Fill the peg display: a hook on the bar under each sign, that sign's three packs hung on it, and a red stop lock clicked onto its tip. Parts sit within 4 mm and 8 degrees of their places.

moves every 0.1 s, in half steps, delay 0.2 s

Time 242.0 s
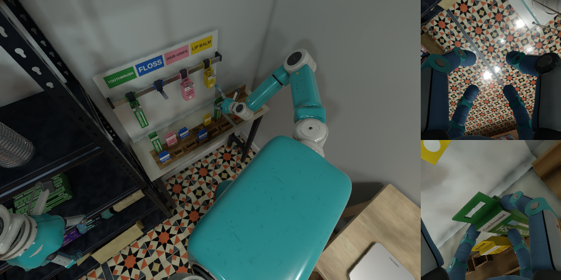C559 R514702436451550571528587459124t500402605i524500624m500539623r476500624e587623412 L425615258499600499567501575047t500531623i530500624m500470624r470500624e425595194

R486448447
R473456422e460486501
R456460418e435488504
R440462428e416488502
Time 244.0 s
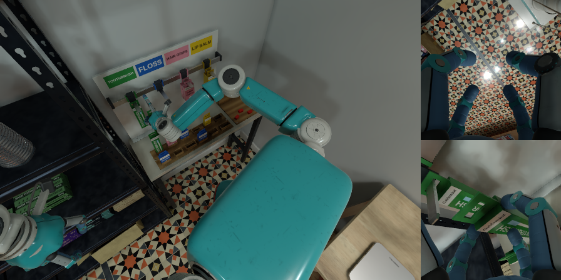C559 R431675389450549572527587459124t500402605i524500624m500539623r476500624e516621382 L425615257499600499567501575047t500531623i530500624m500470624r470500624e425595194

R484486485
hold
hold
hold
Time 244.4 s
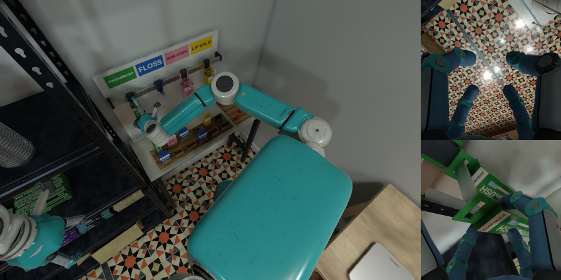C559 R425673385450549571527587459124t500402605i524500624m500539623r476500624e513621377 L425615258499600499567501575047t500531623i530500624m500470624r470500624e425595194

R495498509
R489496520499498502500
R485496524
R484496526
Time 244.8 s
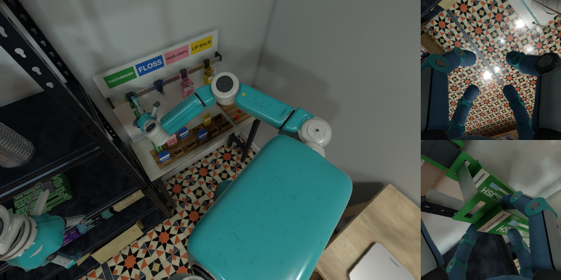C559 R424673387449549571527587459124t500402605i524500624m500539623r476500624e513622377 L425615257499600499567501575047t500531623i530500624m500470624r470500624e425595194

R480498528
R478498531
R483498527
R489498520
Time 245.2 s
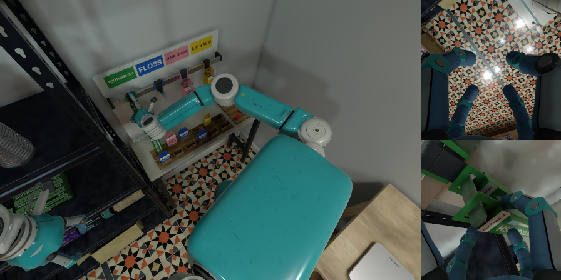C559 R420673393449549571527587459124t500402605i524500624m500539623r476500624e513623377 L425615257499600499567501575047t500531623i530500624m500470624r470500624e425595194

R495498509
hold
hold
hold
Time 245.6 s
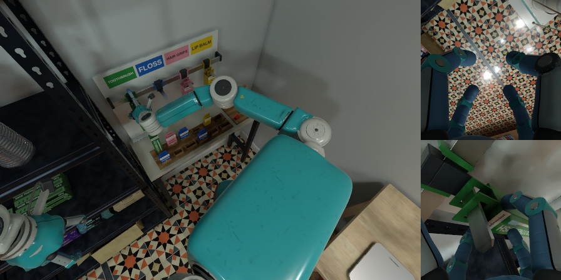C559 R418673397449549571527587459124t500402605i524500624m500539623r476500624e512625376 L425615258499600499567501575047t500531623i530500624m500470624r470500624e425595194

Ri510500500r490500500
Ri509500499r491500499
hold
Ri507500500r493500500
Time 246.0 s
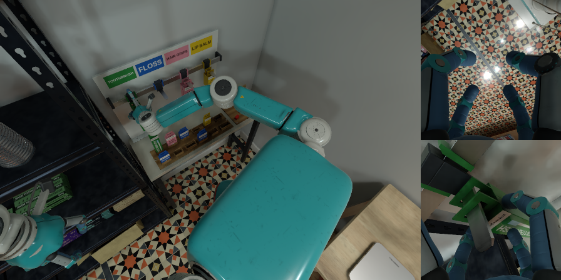C559 R418673397449549571527587459124t500402605i527500624m500539623r473500624e512625376 L425615258499600499567501575047t500531623i530500624m500470624r470500624e425595194

Ri503500500r497500500
Ri501500500r499500500
Ri499500500r501500500
hold
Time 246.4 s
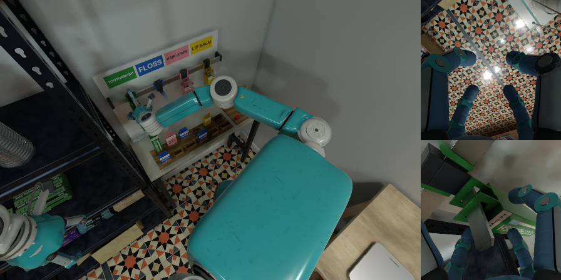C559 R418673397449549571527587459124t500402605i534500624m500539623r465500623e512625376 L425615258499600499567501575047t500531623i530500624m500470624r470500624e425595194

hold
Rr501500500
hold
R509496489
R520496472
R533506452e506482505
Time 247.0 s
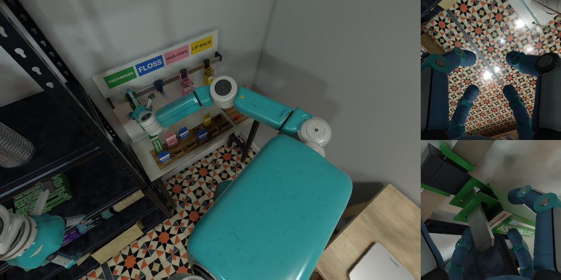C559 R418673397449549571527587459124t500402605i533500623m500539623r467500623e512625376 L425615258499600499567501575047t500531623i530500624m500470624r470500624e425595194

R546524437
R552544429502500501500
R551560428
R547572433
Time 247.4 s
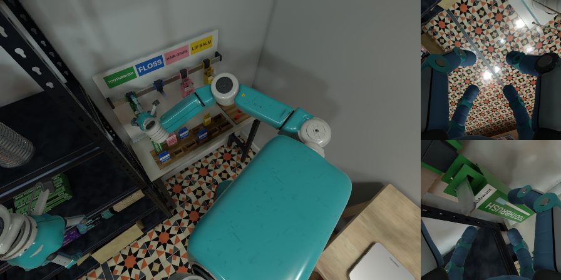C559 R424676387449549571527587459124t500402605i533500623m500539623r467500623e513623377 L425615257499600499567501575047t500531623i530500624m500470624r470500624e425595194

R541578443
R530572460500500497500
R511554483499502494500
R501532498
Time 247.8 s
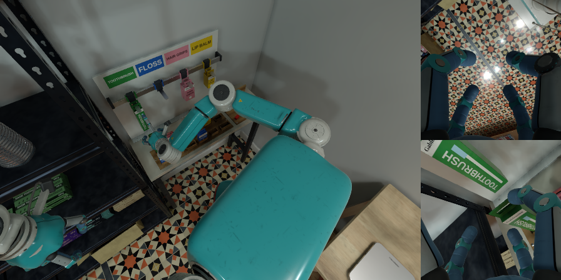C559 R435693372449548571527588460124t500402605i533500623m500539623r467500623e511633374 L425615257499600499567501575047t500531623i530500624m500470624r470500624e425595194

R500512500
hold
hold
R494504511
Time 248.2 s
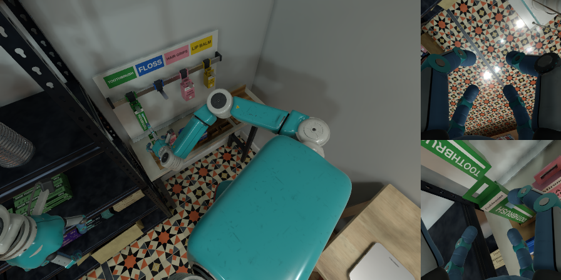C559 R436700371450550571528587459124t500402605i533500623m500539623r467500623e510636372 L425615258499600499567501575047t500531623i530500624m500470624r470500624e425595194

R487512523
R483514527
R483514525
R486512520
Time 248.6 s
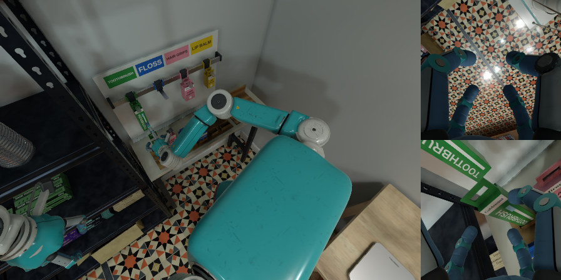C559 R434701374450550571528587459124t500402605i533500623m500539623r467500623e511638373 L425615257499600499567501575047t500531623i530500624m500470624r470500624e425595194

R490510515
R495504509
hold
hold
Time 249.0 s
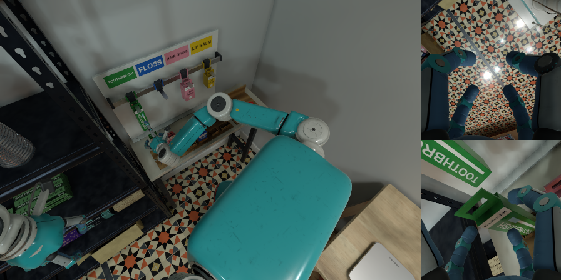C559 R431704379450550571528587459124t500402605i533500623m500539623r467500623e511640372 L425615257499600499567501575047t500531623i530500624m500470624r470500624e425595194

Ri492500500r509500500
R502496501i490500500
Rr508500500
hold
Ri496500499r504500500
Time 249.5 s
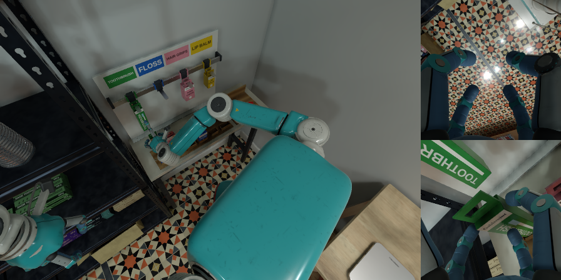C559 R431705379450550571528587459124t500402605i527500624m500539623r474500623e511641372 L425615257499600499567501575047t500531623i530500624m500470624r470500624e425595194

Ri495500498r506500499
Ri493500498r508500499
Ri491500497r509500498
Ri490500496r511500496
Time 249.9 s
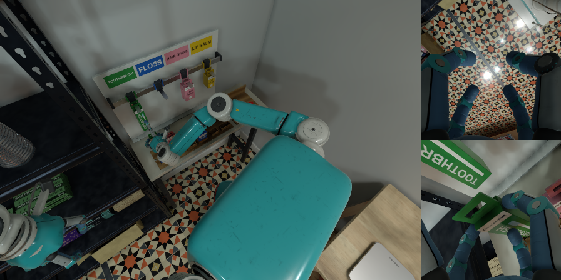C559 R431705379450550571528587459124t500402605i525500624m500539623r475500624e511641372 L425615257499600499567501575047t500531623i530500624m500470624r470500624e425595194

Ri489500496
hold
hold
R501480498
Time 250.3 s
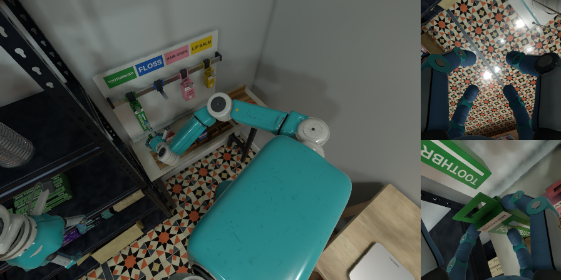C559 R431705379450550571528587459124t500402605i525500623m500539623r476500624e511641372 L425615257499600499567501575047t500531623i530500624m500470624r470500624e425595194

R503460497
R505442494
R506434489
R502420494500498500500e503440513
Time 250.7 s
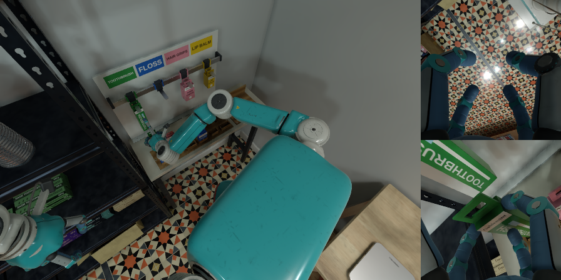C559 R431699379450550571529587459124t500402605i525500623m500539623r476500624e511638373 L425615258499600499567501575047t500531623i530500624m500470624r470500624e425595194

R496414502500496500500
R482418519502496501500
R472428534
R474448535500498500500
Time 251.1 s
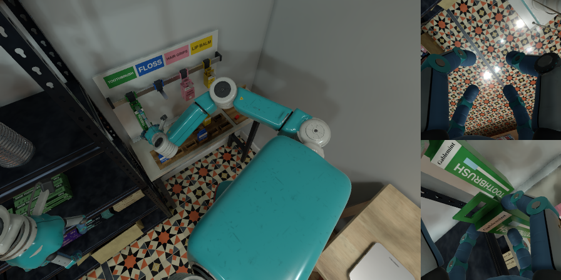C559 R429681380448549570529587460124t500402605i525500623m500539623r476500624e513624377 L425615257499600499567501575047t500531623i530500624m500470624r470500624e425596194

R483468527
R493482515
hold
hold
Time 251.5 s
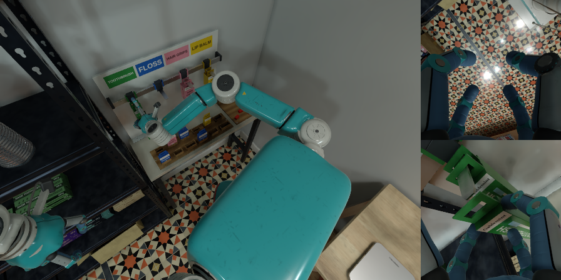C559 R425673386448549570529587460124t500402605i525500623m500539623r476500624e514620378 L425615258499600499567501575047t500531623i530500624m500470624r470500624e425596194

hold
R495498506500500503500
R490496515
R488496521
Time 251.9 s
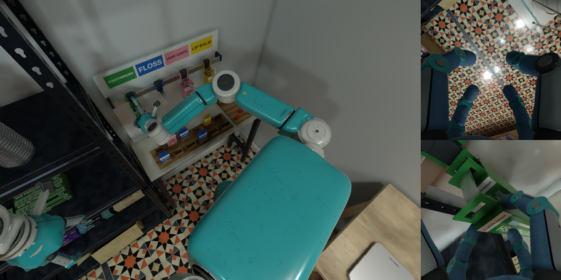C559 R425673386447549570529587460124t500402605i525500623m500539623r476500624e514621378 L425615257499600499567501575047t500531623i530500624m500470624r470500624e425596194

R485496521
R488498518
R490500515
hold
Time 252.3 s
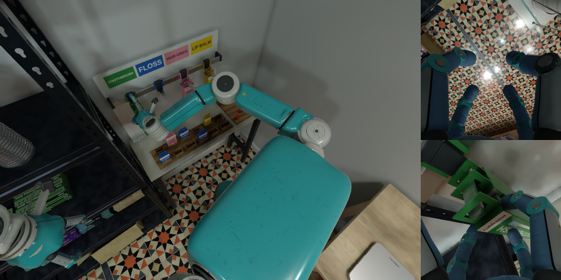C559 R422673391447549570528587461124t500402605i525500623m500539623r476500624e514622378 L425615258499600499567501575047t500531623i530500624m500470624r470500624e425596194

hold
R501496498
hold
Ri510500500r490500500
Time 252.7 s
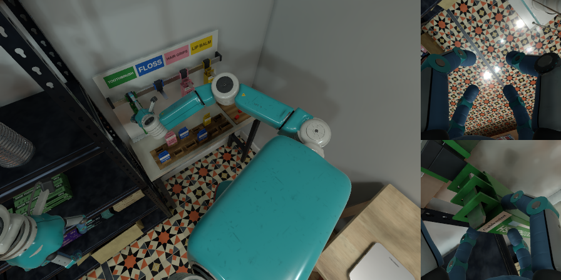C559 R421673392447549570528587461124t500402605i525500623m500539623r476500624e513623377 L425615258499600499567501575047t500531623i530500624m500470624r470500624e425596194

Ri509500500r491500500
Ri509500499r491500499
Ri510500500r490500500
Ri509500500r491500500
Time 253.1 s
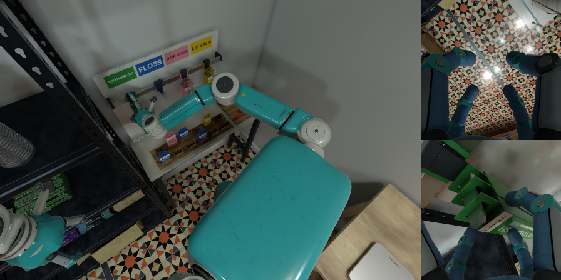C559 R421673392447549570528587461124t500402605i531500623m500539623r470500624e513623377 L425615258499600499567501575047t500531623i530500624m500470624r470500624e425596194

Ri506500500
Rr497500500
hold
hold
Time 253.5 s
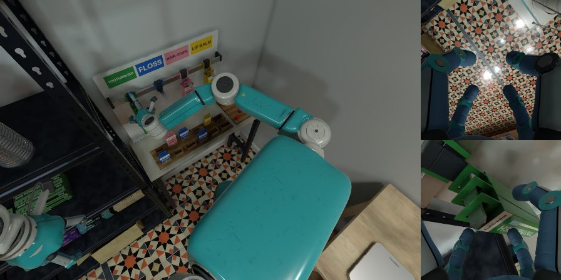C559 R421673392447549570528587461124t500402605i540500623m500539623r461500624e513623377 L425615258499600499567501575047t500531623i530500624m500470624r470500624e425596194

hold
R513496484
R522498469
R529510461
R532526457
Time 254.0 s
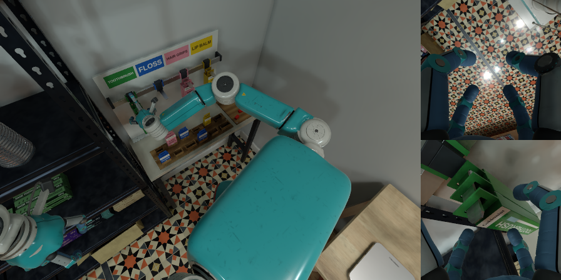C559 R423673389447549569528587461124t500402605i540500623m500539623r460500624e514622378 L425615258499600499567501575047t500531623i530500624m500470624r470500624e425596194

R537548448
R542560442
R545566438500502500500e489530486
R545566438
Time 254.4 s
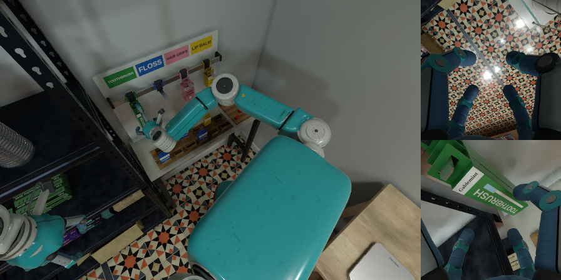C559 R430681380447549570528587461124t500402605i540500623m500539623r460500624e514624378 L425615258499600499567501575047t500531623i530500624m500470624r470500624e425596194

R544568440
R542570442
R537574448498502499500
R533580452
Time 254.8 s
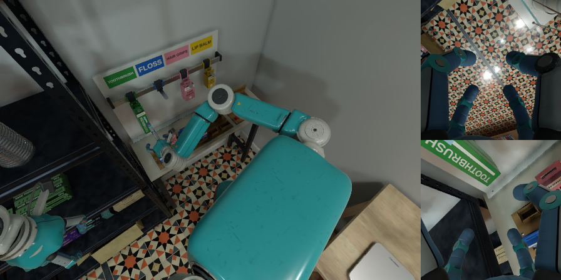C559 R439696367448549570528587460124t500402605i540500623m500539623r460500624e511632374 L425615257499600499567501575047t500531623i530500624m500470624r470500624e425595194

R529582461
R521576471501502498500
R510558488500504497500
R500538500
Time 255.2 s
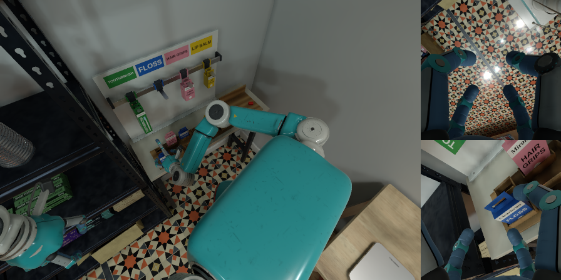C559 R446714357449549570528587460124t500402605i540500623m500539623r460500624e509645368 L425615257499600499567501575047t500531623i530500624m500470624r470500624e425595194

R497518503
hold
hold
hold
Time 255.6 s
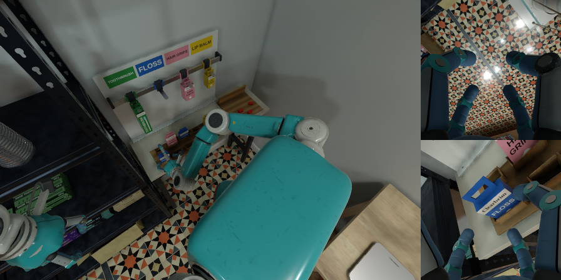C559 R446722357451550571529587459124t500402605i540500623m500539623r460500624e509653364 L425615258499600499567501575047t500531623i530500624m500470624r470500624e425595194

R494504511
R485512521
R484516526
R484514523
R486512520
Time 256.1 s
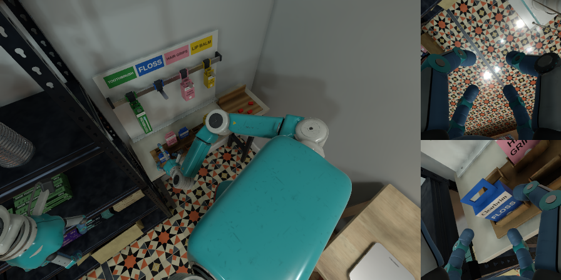C559 R444724359451550571529587459124t500402605i540500623m500539623r460500624e510653364 L425615257499600499567501575047t500531623i530500624m500470624r470500624e425595194

R489510517
R492504509
R497500503
hold
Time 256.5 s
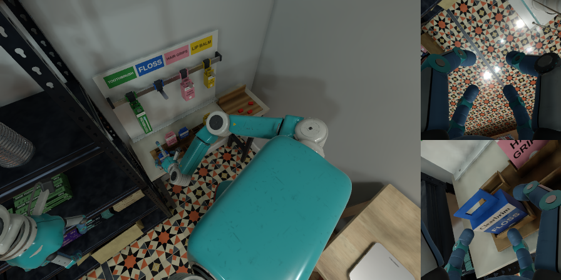C559 R441727364451550571529587459124t500402605i540500623m500539623r460500624e510656364 L425615257499600499567501575047t500531623i530500624m500470624r470500624e425595194

hold
Ri491500500r509500500
Ri490500500r510500500
hold
hold
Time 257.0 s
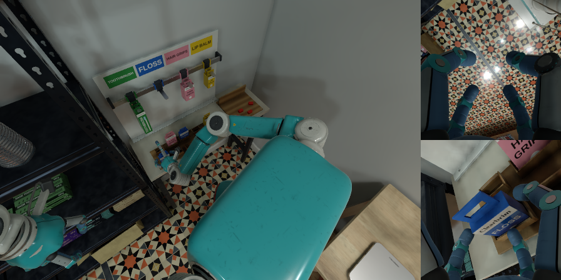C559 R441727365451550571529587459124t500402605i539500623m500539623r462500624e511656363 L425615257499600499567501575047t500531623i530500624m500470624r470500624e425595194

Ri495500500r504500499
Ri492500500r506500498
Ri490500499r508500497
Ri488500498r510500497
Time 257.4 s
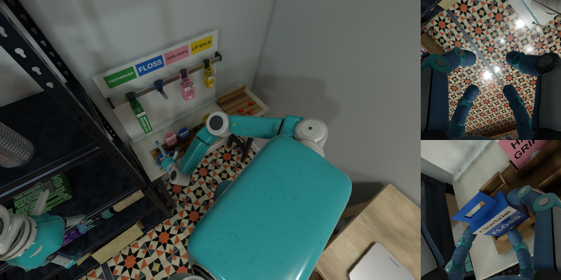C559 R441727365451550571529587459124t500402605i532500624m500539623r468500624e511656363 L425615257499600499567501575047t500531623i530500624m500470624r470500624e425595194

Ri487500496r511500496
Ri488500496r513500496
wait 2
R501478498
R501458498e494466513
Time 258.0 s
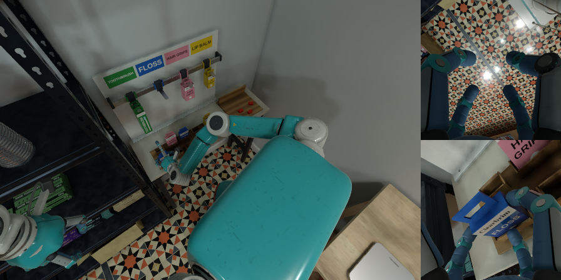C559 R441727365451550571529587459124t500402605i531500624m500539623r469500623e511656363 L425615257499600499567501575047t500531623i530500624m500470624r470500624e425595194

R503444505e493456518
R507440513
R512432533
R518426548
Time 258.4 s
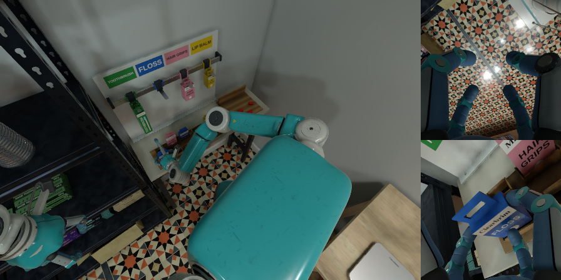C559 R441720365450550571529587459124t500402605i531500624m500539623r469500623e510650366 L425615257499600499567501575047t500531623i530500624m500470624r470500624e425595194

R522420559502502501500
R524420563
R524422566
R526424570
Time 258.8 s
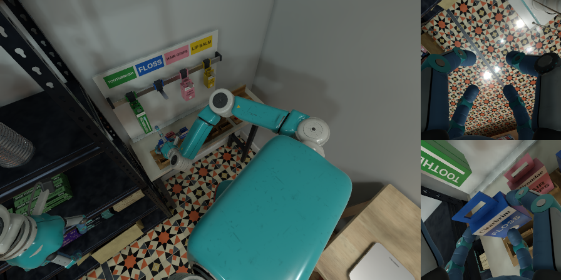C559 R444705374451550571528587459124t500402605i531500624m500539623r469500623e513637377 L425615258499600499567501575047t500531623i530500624m500470624r470500624e425595194

R524426571501500498500
R523428570
R521428566
R518432561500502500500e545448527
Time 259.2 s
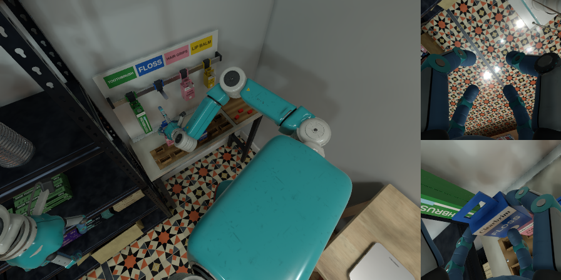C559 R449689390451549572528587459124t500402605i531500624m500539623r469500623e523623389 L425615258499600499567501575047t500531623i530500624m500470624r470500624e425595194

R512448546
R507464529
R504480514
R502490504
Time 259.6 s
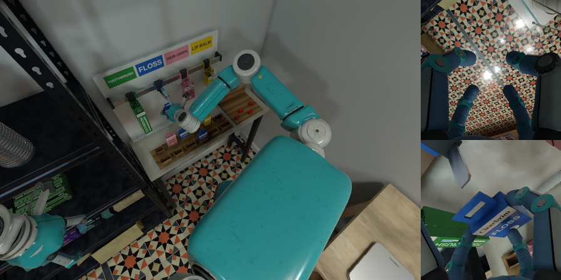C559 R453674403451550572528587459124t500402605i531500624m500539623r469500623e534612396 L425615258499600499567501575047t500531623i530500624m500470624r470500624e425595194

hold
hold
R495498509502500501500
R488496518504500501500
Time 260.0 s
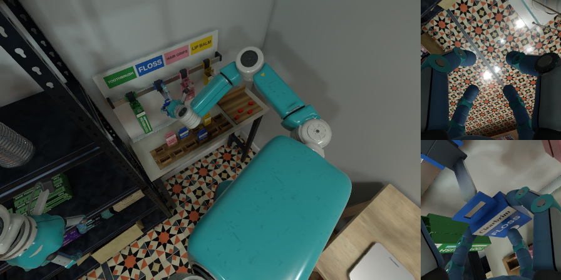C559 R453673405451550572528587459124t500402605i531500624m500539623r469500623e535611397 L425615258499600499567501575047t500531623i530500624m500470624r470500624e425595194

R484496523
R481496526
R480498530
R478498534
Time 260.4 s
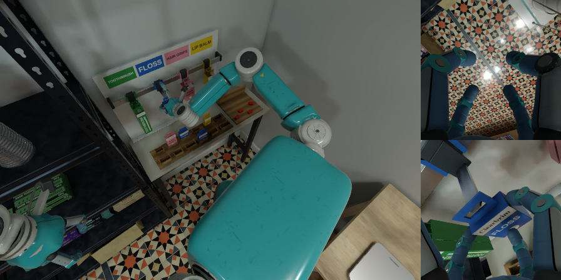C559 R451673408451548573528588461124t500402605i531500624m500539623r469500623e534612396 L425615258499600499567501575047t500531623i530500624m500470624r470500624e425595194

R477496535
R476496532
R481498526
R488500518
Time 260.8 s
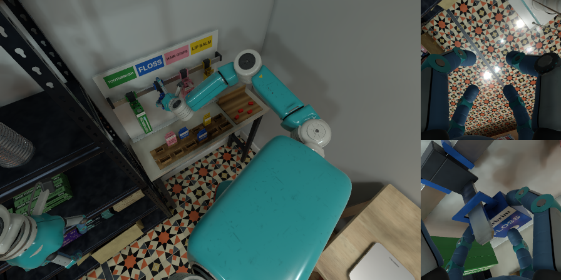C559 R445672417451548573528588461124t500402605i531500624m500539623r469500623e533615396 L425615258499600499567501575047t500531623i530500624m500470624r470500624e425595194

R495498509
hold
hold
Ri511500500r489500500
